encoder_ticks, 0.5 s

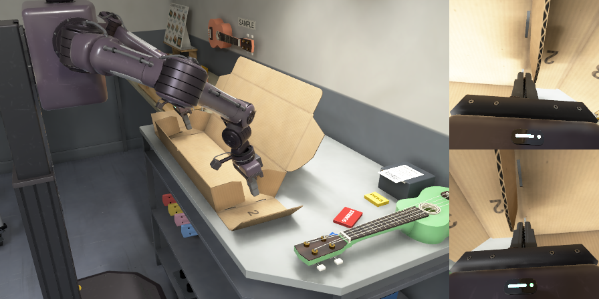R joints 76 60 -108 96 -47 -20 123, 496 -309 44, 28 -1 -96, 2 100 -1, 3. L joints 80 58 -113 95 -45 -17 122, 501 309 43, 27 0 -96, 1 100 0, 3. Torso joints 806. Base. Camera -23 -1274 683, 37 83 -41, 91 -41 -2
2911,2727,815,3144,1516,1824,3444,3,2953,2711,760,3131,1536,1853,3441,3,806,0,0,2048

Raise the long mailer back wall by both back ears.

2900,2696,815,3096,1485,1875,3443,4,2940,2675,761,3082,1499,1897,3448,18,805,0,0,2048
